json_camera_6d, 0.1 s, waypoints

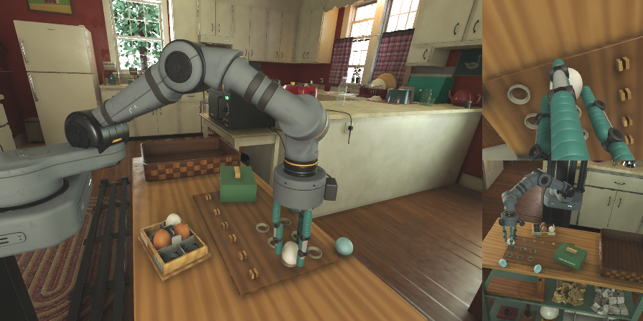R 117 202 537, 1 93 38, -65 29 -70, 46. Base. Camera 434, 4 -94 -35
{"arm": {"position": [0.117, 0.202, 0.537], "rotation": [0.757, 0.237, -0.609, -0.653, 0.294, -0.698], "gripper": 0.046}, "base": [0.000, 0.000, 0.000]}

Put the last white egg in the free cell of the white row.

{"arm": {"position": [0.109, 0.187, 0.554], "rotation": [0.824, 0.262, -0.502, -0.561, 0.499, -0.661], "gripper": 0.045}, "base": [0.000, 0.000, 0.001]}
